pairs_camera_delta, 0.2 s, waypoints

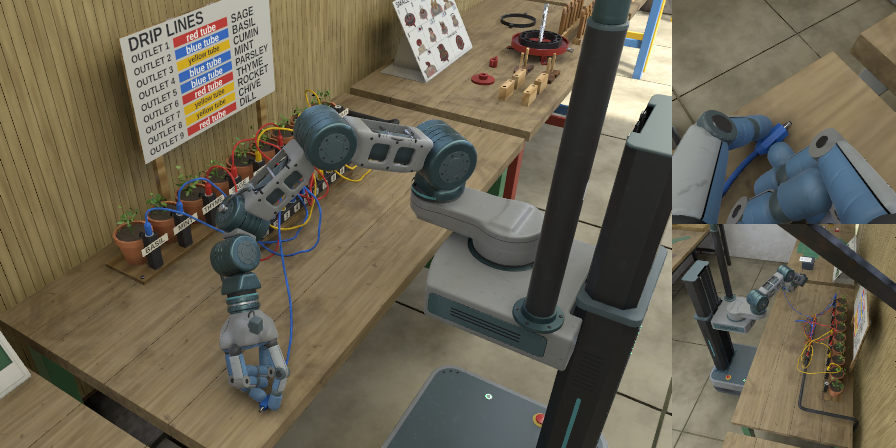R -137 313 1134, 18 98 -10, -87 21 45, 4, tips 0 -28 161, -17 0 122, 0 -6 144, 23 0 94. Base. Camera 916, -1 -82 -58

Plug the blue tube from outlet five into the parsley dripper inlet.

position x=-3 y=+3 z=+4 rotation rx=+0.6 ry=+0.0 rz=+0.7 grip=-4 thumb thumb_x=+0 thumb_y=+22 thumb_z=-10 index index_x=-6 index_y=+0 index_z=-10 middle middle_x=+0 middle_y=-10 middle_z=-8 ring ring_x=+1 ring_y=+0 ring_z=+5 | base forward=+0 left=+0 turn_left=+0.0
